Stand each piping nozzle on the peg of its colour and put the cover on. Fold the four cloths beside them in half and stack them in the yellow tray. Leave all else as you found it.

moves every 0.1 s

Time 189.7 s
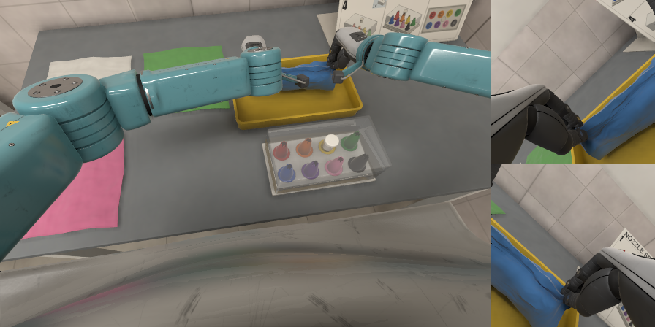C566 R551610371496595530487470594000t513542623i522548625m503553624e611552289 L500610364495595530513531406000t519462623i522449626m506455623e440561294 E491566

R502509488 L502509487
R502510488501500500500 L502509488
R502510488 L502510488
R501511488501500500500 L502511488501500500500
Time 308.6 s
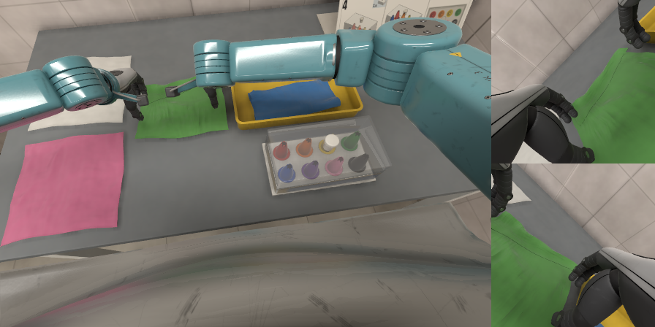C566 R474617352499600504486496599054t515512624i521581625m504581625e550557314 L429618343500600502511502401054t515488624i521419625m504418625e379553269 E491566

R503514480 L501515488
R502517485 L502516492e501504499
R501517490499500500500 L501515494499501500500e501503500
R500514493 L501511497
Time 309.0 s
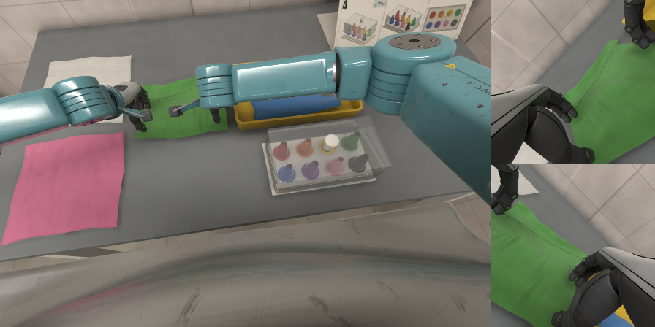C566 R475624346500600502486498599054t515512624i521581625m504581625e551561313 L429625339500600501510501401054t515488624i521419625m504418625e378555268 E491566

R500510496 L500508498
R500505498 L500504499
hold
R500500500
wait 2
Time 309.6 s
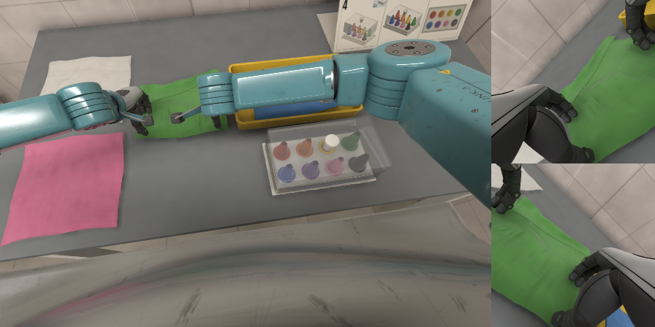C566 R475627344500600501486499599054t515512624i521581625m504581625e551562312 L429627339500600501510501400054t515488624i521419625m504418625e379556268 E491566

R500502501 L500501501
R500504502 L500503502
R500505502 L500504501
R500504501 L500504500
